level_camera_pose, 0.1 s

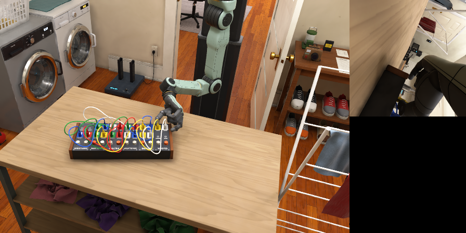R 10 920 1133, -50 23 -84, 85 -4 -52, 42, tips 19 14 144, 19 99 145, 8 52 89, -13 49 79. Base. Camera 993, 4 60 80, 100 -6 0
R503730533450523416585496448042t500500500i500500500m500500500r500500500 B500500500

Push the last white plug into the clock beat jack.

R504727536450523416585496448043t501499500r500500499
